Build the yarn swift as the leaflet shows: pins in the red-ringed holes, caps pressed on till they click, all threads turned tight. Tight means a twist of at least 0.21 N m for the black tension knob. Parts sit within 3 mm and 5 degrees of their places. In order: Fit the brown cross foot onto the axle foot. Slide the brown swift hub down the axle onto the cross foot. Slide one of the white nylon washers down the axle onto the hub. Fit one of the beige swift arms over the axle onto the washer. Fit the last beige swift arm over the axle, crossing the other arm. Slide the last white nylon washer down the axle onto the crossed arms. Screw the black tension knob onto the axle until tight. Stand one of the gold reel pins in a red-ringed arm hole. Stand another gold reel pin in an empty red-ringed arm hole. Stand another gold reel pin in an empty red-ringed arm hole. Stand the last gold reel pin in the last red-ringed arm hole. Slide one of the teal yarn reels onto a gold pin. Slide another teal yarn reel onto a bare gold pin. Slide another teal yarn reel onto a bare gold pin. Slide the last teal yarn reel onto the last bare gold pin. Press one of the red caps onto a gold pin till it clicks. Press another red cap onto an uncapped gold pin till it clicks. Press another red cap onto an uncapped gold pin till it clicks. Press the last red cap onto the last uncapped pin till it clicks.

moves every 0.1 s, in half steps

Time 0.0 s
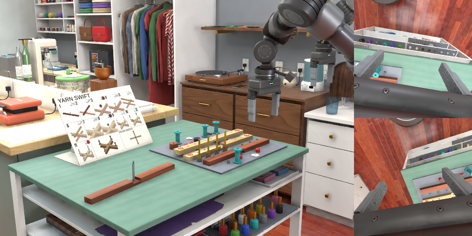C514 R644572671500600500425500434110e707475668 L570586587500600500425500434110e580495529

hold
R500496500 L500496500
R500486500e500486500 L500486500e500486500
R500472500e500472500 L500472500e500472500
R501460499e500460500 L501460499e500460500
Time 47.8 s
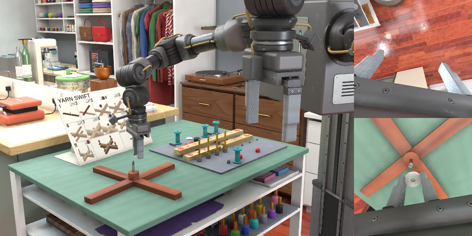C514 R464626612500600500456500590029e493536660 L537549418500600500530500404110e594458404

hold
R493500496
R483502492e487496484
R477506489e483492480
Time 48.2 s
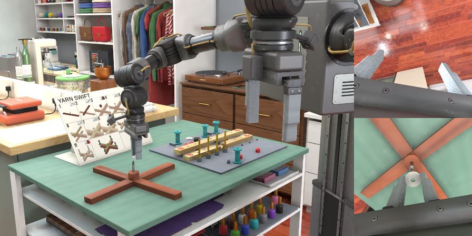C514 R461627611500600500456500590029e492536658 L537549418500600500530500404110e594458404

R476508487e483490480
R484510493
R493512496
R500512500
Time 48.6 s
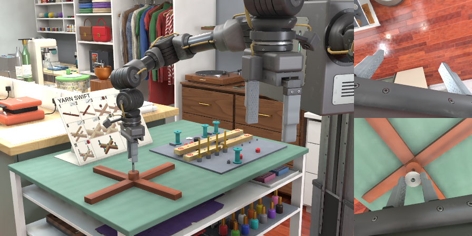C514 R459629609500600500456500590029e490535655 L537549418500600500530500404110e594458404

R501510501
hold
hold
R500500500
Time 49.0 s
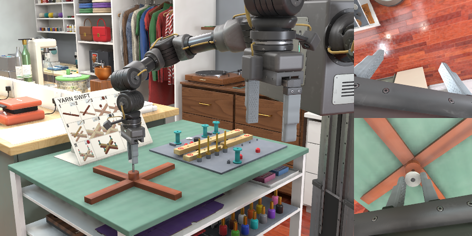C514 R459630610500600500456500590030e490536655 L537549418500600500530500404110e594458404

hold
hold
R500506500
R500510500
R500512500
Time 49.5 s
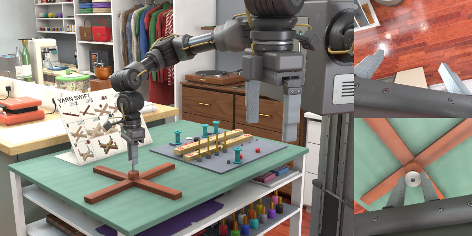C514 R459631610500600500456500590030e490537655 L537549418500600500530500404110e594458404

R500512500
R500510500
R500508500
hold
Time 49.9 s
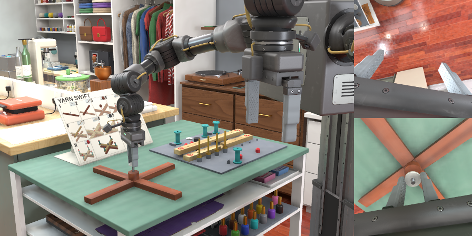C514 R459633610500600500456500590030e490538654 L537549418500600500530500404110e594458404

hold
hold
R500508500
R501516501
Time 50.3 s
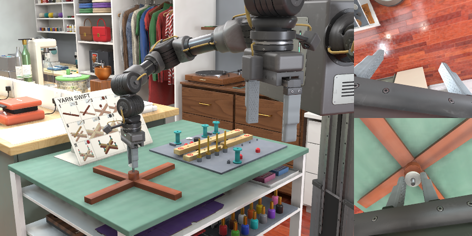C514 R459634610500600500456500590030e490538654 L537549418500600500530500404110e594458404

R501522501
R500526500
R500524500
R500516500
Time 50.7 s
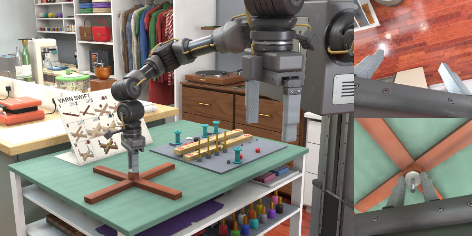C514 R459639610500600500456500590030e490541653 L537549418500600500530500404110e594458404

R500508500
hold
hold
hold
R500502500500500500517
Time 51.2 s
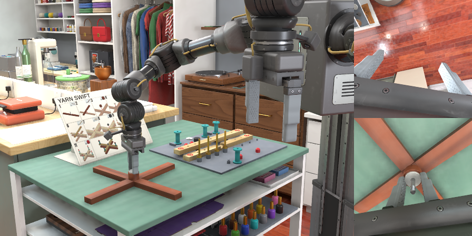C514 R459640610500600500456500590030e490541653 L537549418500600500530500404110e594458404

hold
hold
hold
hold
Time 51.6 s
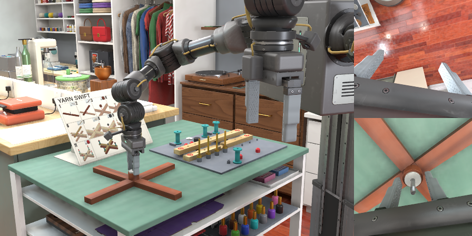C514 R459640610500600500456500590047e490542653 L537549418500600500530500404110e594458404

hold
R500496500
R500486500
R501476501
R510472510
